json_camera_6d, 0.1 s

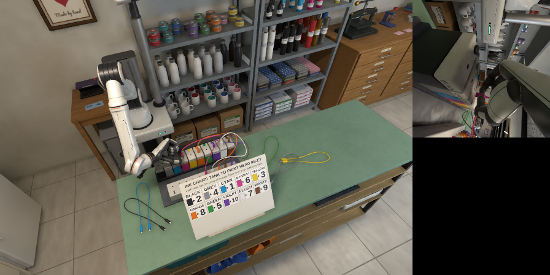R -127 101 1272, 88 24 41, -10 -75 65, 0, tips 23 52 154, 26 80 157, 10 64 89, -15 61 79, -31 59 72. Base. Camera 1960, -7 -68 -73
{"arm": {"position": [-0.127, 0.101, 1.272], "rotation": [-0.463, 0.618, 0.636, -0.103, -0.750, 0.654], "gripper": 0.000, "thumb": [0.023, 0.052, 0.154], "index": [0.026, 0.080, 0.157], "middle": [0.010, 0.064, 0.089], "ring": [-0.015, 0.061, 0.079], "little": [-0.031, 0.059, 0.072]}, "base": [0.000, 0.000, 0.000]}

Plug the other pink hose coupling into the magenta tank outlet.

{"arm": {"position": [-0.134, 0.095, 1.263], "rotation": [-0.459, 0.620, 0.636, -0.103, -0.748, 0.655], "gripper": 0.001, "thumb": [0.022, 0.050, 0.154], "index": [0.025, 0.082, 0.157], "middle": [0.010, 0.064, 0.089], "ring": [-0.015, 0.062, 0.079], "little": [-0.031, 0.059, 0.072]}, "base": [0.000, 0.000, 0.000]}
